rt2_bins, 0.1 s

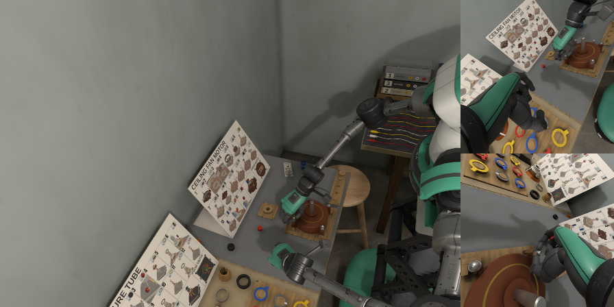R 462 72 58, -1 -1 -100, 62 79 -1, 5, tips 17 32 107, 18 61 108, 7 45 63, -10 43 56, -22 41 51. L 401 319 188, -11 -14 -98, -82 58 1, 31, tips 16 -15 107, 16 -78 108, 6 -44 75, -10 -40 66, -22 -39 59. Base. Camera 238 836 1235, 37 -62 -70, -91 -39 -13

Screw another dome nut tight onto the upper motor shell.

0 129 128 128 128 127 154 241 128 128 128 128 129 128 128 128 130 128 127 129 128 128 128 128 128 128 128 128 128 171 128 128 128 128 128 128 128 128 128 128 128 128 128 128 128 128 128 128
